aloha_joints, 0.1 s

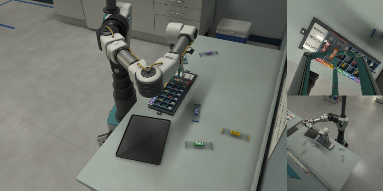R joints 93 51 -84 128 -92 95 0, 380 -137 897, 6 -2 -100, -22 -98 1, 14, tips 0 -18 199, 11 6 198, -9 5 199. Torso joints 282. Base. Camera 502 -1172 1744, -22 70 -68, 97 24 -7
[1.627, 0.889, -1.460, 2.237, -1.601, 1.660, -0.007, 0.08, 0.000, -0.018, 0.199, 0.011, 0.006, 0.198, -0.009, 0.005, 0.199, 0.282, 0.000, 0.000, 0.000]

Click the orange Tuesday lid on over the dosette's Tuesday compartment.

[1.620, 0.891, -1.464, 2.239, -1.612, 1.655, -0.008, 0.00, 0.000, -0.013, 0.198, 0.010, 0.004, 0.198, -0.007, 0.001, 0.198, 0.282, 0.000, 0.000, 0.000]
